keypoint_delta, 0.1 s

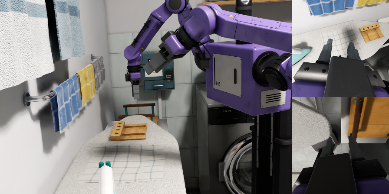R -76 383 1654, -1 100 0, -15 -1 99, 42. L 11 147 982, -71 61 34, 48 7 88, 42. Base. Camera 612, -2 23 97, 100 7 0

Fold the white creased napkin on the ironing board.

R505490456509500499491501495 L485517490533521506518519516
